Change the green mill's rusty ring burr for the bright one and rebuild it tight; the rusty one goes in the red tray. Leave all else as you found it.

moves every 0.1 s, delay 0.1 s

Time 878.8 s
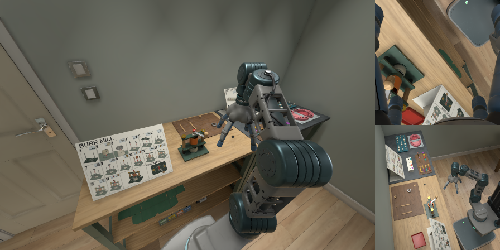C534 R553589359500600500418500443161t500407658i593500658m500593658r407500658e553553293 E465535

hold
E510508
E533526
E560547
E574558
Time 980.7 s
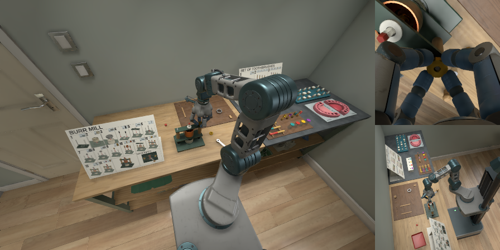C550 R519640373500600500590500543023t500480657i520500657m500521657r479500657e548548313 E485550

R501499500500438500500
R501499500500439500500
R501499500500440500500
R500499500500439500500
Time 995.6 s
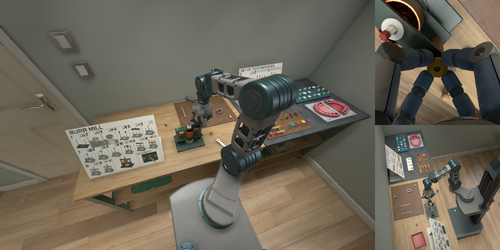C550 R519640373500600500594500535022t500480657i520500657m500521657r479500657e548548313 E485550

R501499500500443500500
R501500500500444500500
R501500501500444500500
R501499501500444500500
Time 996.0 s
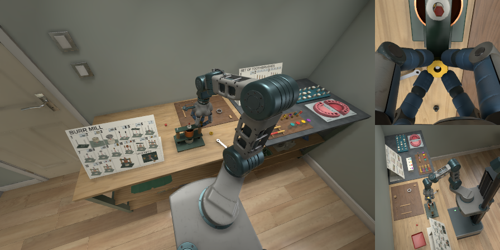C550 R519640373500600500538500593022t500480657i520500657m500521657r479500657e549548314 E485550

R500499501500444500500e506502502
R500500501500444500500
R501499501500443501500
R500500501500443500500i483499491r517499492
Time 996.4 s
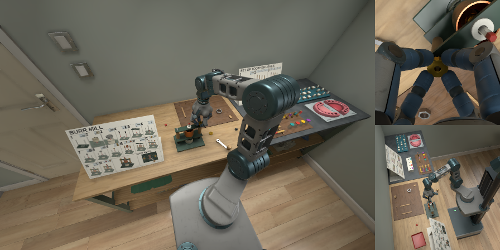C550 R519640373500600500448500586022t500480657i520500657m500521657r479500657e551549314 E485550

R500500501501444500500
R500499501501444500500
R500500501500443500500
R500500501500443500500i483499492r517499492
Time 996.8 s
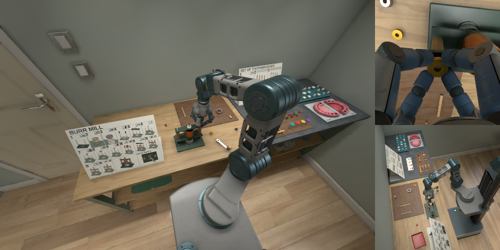C550 R519640373500600500405500530022t500480657i520500657m500521657r479500657e552549314 E485550

R500499501500444500500i483499492r517499492
R500500501500444500500i484499492r517499492
R500500500500444500500i483499491r517499491
R500500500500443500500i483499491r517499491
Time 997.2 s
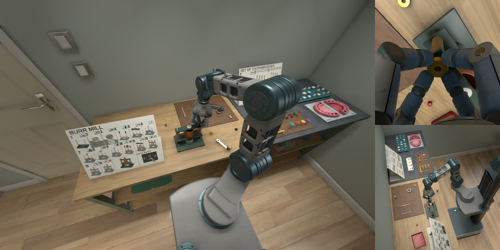C550 R520639373500600500419500442022t500480657i520500657m500521657r479500657e552549314 E485550

R500500500501443500500i483498491r517498491
R500500500501444500500i484498491r517498491
R500499500500448500500i484498491r517498491
R500498500500466500500i484498491r517498491
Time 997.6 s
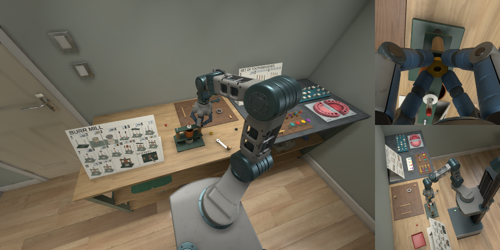C550 R519639374500600500477500403022t500480657i520500657m500521657r479500657e552549314 E485550

R500498500i484498492r517498492
R500498500i484498492r517498491
Rt500509496i487498493m499486493r514498493
Rt500507497i489498495m499488495r512498495
Ri489498495r512498495
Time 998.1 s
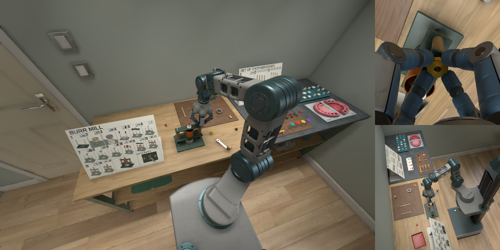C550 R519639374500600500498500400022t500480657i520500656m500521657r479500657e552549314 E485550

R500498500i489498495m499488494r512498494
R500490500i489498495m499488494r512498494
R502482500500502500500i489498495m499488494r512498494
R513480500500510500500i489498495m499488494r512498494
